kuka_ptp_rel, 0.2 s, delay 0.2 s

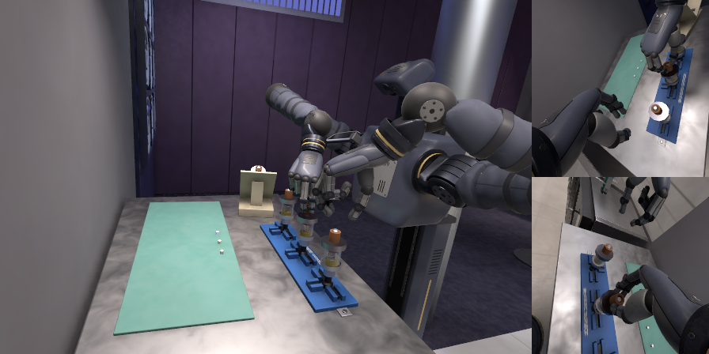R joints 120 15 -100 112 87 -52 53, 410 108 1007, 0 0 -100, 61 79 0, 16, tips 15 29 124, 24 60 125, 6 60 126, -10 43 56, -22 41 50. L joints 138 76 -112 111 115 -72 -10, 452 302 1078, 0 0 -100, -70 71 0, 27, tips 15 -26 124, 24 -68 125, 6 -68 125, -10 -40 66, -21 -39 59. Torso joints 600. Base. Camera 777 749 1281, -35 -90 -27, -94 34 8

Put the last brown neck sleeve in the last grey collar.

R: GRIP(25.9)
R: SET_thumb({thumb_x -0.2, thumb_y -3.6, thumb_z 0.1})
R: SET_index({index_x -0.1, index_y 4.0, index_z 0.0})
R: SET_middle({middle_x 0.3, middle_y 2.5, middle_z 0.0})
L: GRIP(27.6)
